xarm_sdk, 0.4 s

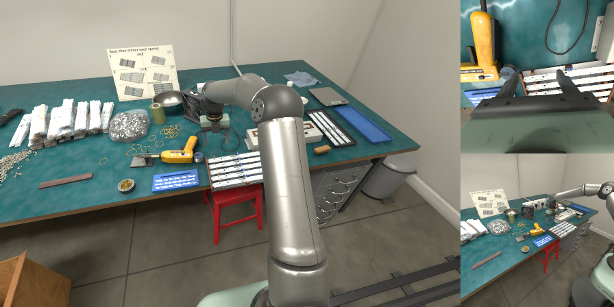R 652 63 88, -2 0 -100, -5 -100 0, 80. Base. Camera 13 134 640, 70 -14 -70, -20 -98 0
arm.set_servo_cartesian([652.4, 62.5, 88.4, 179.9, 1.1, -2.8])
arm.set_gripper_position(615)
base.move(0.0, 0.0, 0.0)

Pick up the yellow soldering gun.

arm.set_servo_cartesian([690.8, 165.9, 82.1, 183.1, 0.6, -15.6])
base.move(0.0, 0.2, 0.0)
